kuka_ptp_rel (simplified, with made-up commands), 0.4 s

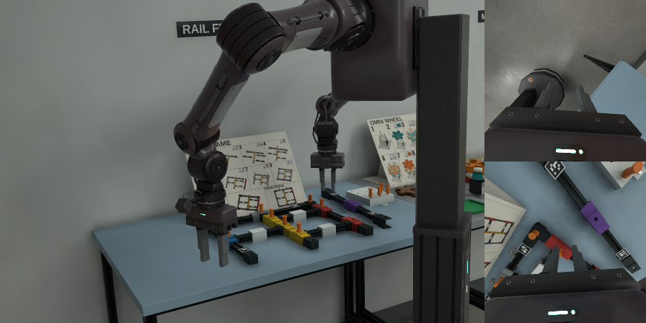R joints 24 73 -63 94 -53 -18 0, 337 -414 98, 0 0 -100, -99 -16 0, 25. L joints 57 85 -99 111 -50 -17 10, 300 395 151, 0 0 -100, 98 -17 0, 44. Torso joints 899. Base. Camera -315 1323 602, 48 -85 -21, -87 -48 -6

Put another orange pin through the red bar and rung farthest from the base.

R: PTP_REL {A1 -5.43, A2 8.84, A3 -1.44, A4 -3.00, A5 8.31, A6 9.61, A7 -6.81}
L: PTP_REL {A1 0.01, A2 -0.09, A3 0.01, A4 -0.15, A5 -0.03, A6 0.08, A7 -0.03}
